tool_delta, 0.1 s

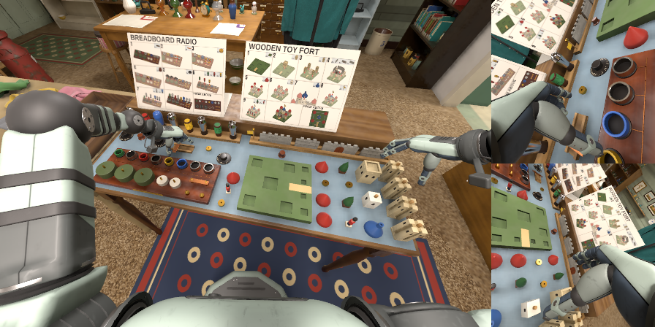R 391 378 269, -1 100 -1, -49 1 87, 81, tips 13 -10 103, 18 89 104, 3 90 105, -11 90 102. L -252 543 477, 2 100 -1, -75 1 -66, 61, tips 13 11 103, 13 -89 104, 5 -37 62, -9 -34 55. Base. Camera 1396, 0 80 59, 100 0 0

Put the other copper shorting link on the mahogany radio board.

R500500500t500500500i500500500 L445494498500499459499t500500500i500500500m500500500r500500500 B500500500
